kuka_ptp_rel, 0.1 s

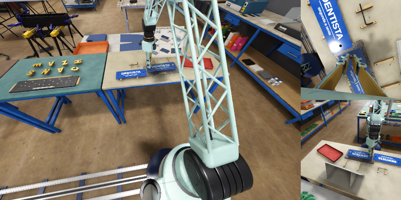R joints -6 47 87 0 46 124, 899 83 956, 0 0 -100, 88 -47 0, 15. Torso joints 146. Base. Camera 52 199 1565, 57 -9 -82, -15 -99 0

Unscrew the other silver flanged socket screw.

PTP_REL {A1 -0.03, A2 0.23, A3 -0.02, A4 -0.01, A5 -0.19, A6 0.03}
GRIP(13.9)
